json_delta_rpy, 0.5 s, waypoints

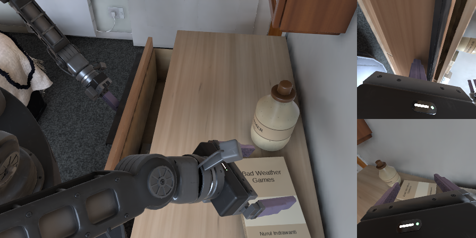R 457 -487 456, 83 -17 -53, -20 -98 0, 110. L 438 73 165, 26 -78 -57, 19 -54 82, 0. Camera 150 -638 944, 40 54 -74, 80 -60 -1

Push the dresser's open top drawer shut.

{"right": {"position": {"x": 0.6, "y": 0.1, "z": -0.3}, "rotation": {"roll": -0.1, "pitch": 0.1, "yaw": 0.0}}, "left": {"position": {"x": 71.3, "y": -68.0, "z": -0.5}, "rotation": {"roll": -0.1, "pitch": -0.2, "yaw": 0.2}}}
